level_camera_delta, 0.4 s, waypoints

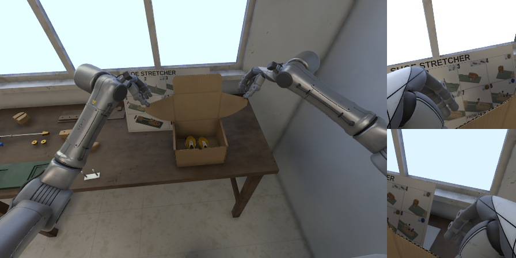R 206 485 624, -50 87 -6, -11 0 99, 33, tips 15 26 134, 25 75 135, 6 76 135, -11 76 131. L -181 487 579, 49 87 5, 11 0 -99, 33, tips 15 -26 134, 25 -76 135, 6 -76 135, -11 -76 132. Base. Head -7 49. Camera 755, 0 75 66, 100 0 0

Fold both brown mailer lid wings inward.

R482531498500500500485t502508500i500491500m500491500r500491500 L518530502500500500485t502492500i500507500m500509500r500510500 B500500500
